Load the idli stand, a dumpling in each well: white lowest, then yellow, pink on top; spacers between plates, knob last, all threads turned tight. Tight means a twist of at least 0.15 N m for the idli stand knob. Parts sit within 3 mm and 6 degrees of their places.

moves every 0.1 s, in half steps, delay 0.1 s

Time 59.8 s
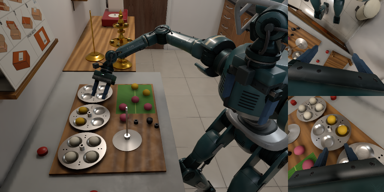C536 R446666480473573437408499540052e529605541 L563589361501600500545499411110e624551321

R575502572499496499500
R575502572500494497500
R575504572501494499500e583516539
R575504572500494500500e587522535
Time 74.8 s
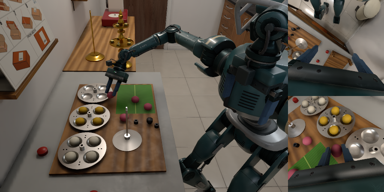C536 R452665487465573441414500551035e538606547 L563589361501600500545499411110e624551321

R413494567501524501500
R413494567500524500500
R415496567500526500500e455490468 Le499500501
R418500565501524501500
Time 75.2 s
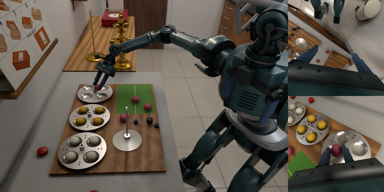C536 R433664502455573448425501566035e529605541 L563589361501600500545499411110e624551321

R430516554501520501500
R451540538500516500500
R472544522
R488540511501504501500
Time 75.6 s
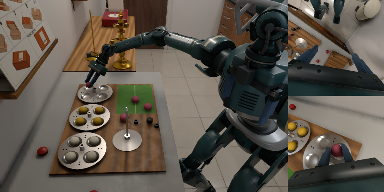C536 R421670511450573453433501574035e520607533 L563589361501600500545499411110e624551321

R497522503
R500508500
hold
hold
R500500500500500500517
